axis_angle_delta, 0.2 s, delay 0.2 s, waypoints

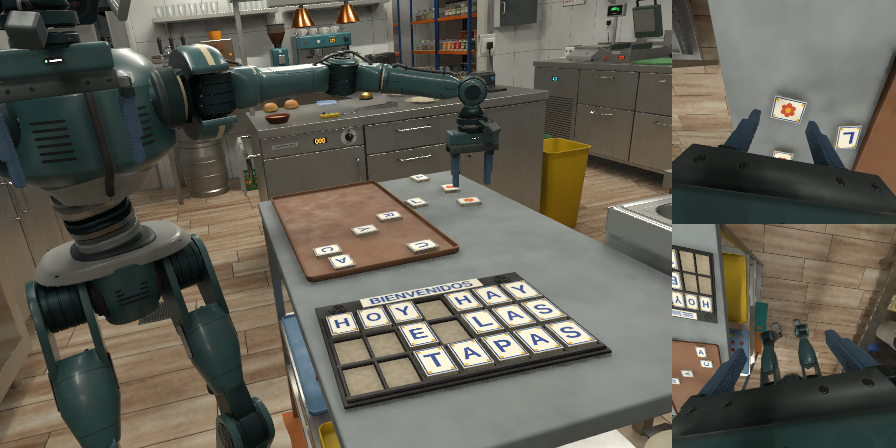R 412 -61 302, 0 0 -100, 0 -100 0, 110. L 250 753 57, -1 0 -100, -53 -85 0, 64. Base. Camera 1008 -114 404, -79 50 -36, 56 82 -9

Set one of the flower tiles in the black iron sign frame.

left position: -0.3 -0.4 -1.0; rotation: 0.09 -0.04 -1.00 0.5; gripper: 6.4
base: 0.0 0.0 0.0
